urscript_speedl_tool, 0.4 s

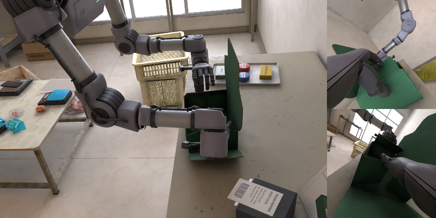R 69 704 833, -3 93 37, 24 -35 91, 28, tips 56 104 74, 30 140 101, 5 153 102, -20 145 97, -44 122 85. L 58 620 1041, -3 63 -77, 3 77 63, 68, tips 15 -6 124, 24 -88 125, 5 -89 125, -14 -88 122, -37 -88 109. Base. Camera 1512, -7 54 84, 99 13 0

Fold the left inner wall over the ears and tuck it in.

speedl(in_tool([0.000, 0.000, 0.000, 0.00, 0.00, 0.00]), a=5) # right
rq_move(180) # right
set_thumb([0.000, 0.001, 0.000]) # right
set_index([0.000, 0.000, 0.000]) # right
set_middle([0.000, 0.000, 0.000]) # right
set_ring([0.000, 0.000, 0.000]) # right
set_little([0.000, 0.000, 0.000]) # right
speedl(in_tool([-0.002, 0.025, 0.044, -0.64, 0.01, 0.00]), a=5) # left
rq_move(90) # left
set_thumb([0.000, -0.012, 0.000]) # left
set_index([0.000, 0.003, 0.000]) # left
set_middle([0.000, 0.003, 0.000]) # left
set_ring([0.000, 0.005, 0.000]) # left
set_little([-0.001, 0.005, 0.000]) # left
set_base([0.000, 0.000, 0.000])
